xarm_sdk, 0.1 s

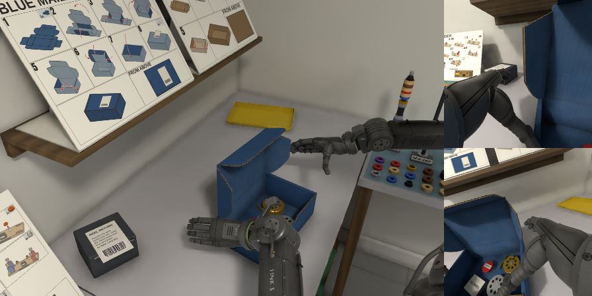R 506 -180 923, 20 80 -57, 97 -25 0, 81, tips 13 -31 88, 18 110 90, 3 111 90, -11 111 88, -26 105 69. L 560 115 851, 56 -36 -75, -72 -66 -22, 81, tips 13 31 89, 18 -110 90, 3 -111 91, -10 -111 88, -26 -106 69. Base. Camera 116 594 1507, 57 -62 -54, -74 -67 0
right.set_servo_cartesian([506.3, -179.5, 923.0, 179.9, -55.5, 75.9])
right.set_gripper_position(850)
right.move_thumb(12.8, -31.2, 88.5)
right.move_index(17.8, 109.9, 89.7)
right.move_middle(3.1, 110.5, 90.4)
right.move_ring(-10.8, 111.4, 87.8)
right.move_little(-25.9, 105.5, 69.4)
left.set_servo_cartesian([560.5, 114.9, 851.4, -163.6, -39.0, -57.9])
left.set_gripper_position(850)
left.move_thumb(13.1, 31.4, 88.7)
left.move_index(18.0, -109.6, 90.0)
left.move_middle(3.1, -110.8, 90.5)
left.move_ring(-10.4, -111.1, 88.1)
left.move_little(-26.2, -105.7, 69.1)
base.move(0.0, 0.0, 0.0)

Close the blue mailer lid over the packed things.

right.set_servo_cartesian([507.5, -179.8, 922.1, 179.9, -55.4, 75.8])
right.move_thumb(11.9, -30.8, 88.3)
right.move_index(17.6, 110.0, 89.6)
right.move_middle(3.1, 110.6, 90.3)
right.move_little(-26.4, 105.6, 69.0)
left.set_servo_cartesian([561.4, 115.9, 843.7, -160.8, -38.3, -59.6])
left.move_thumb(-5.7, 27.3, 88.9)
left.move_index(18.7, -110.2, 90.1)
left.move_middle(3.7, -111.0, 91.4)
left.move_little(-26.4, -105.5, 68.9)
base.move(-0.1, 0.1, 0.0)
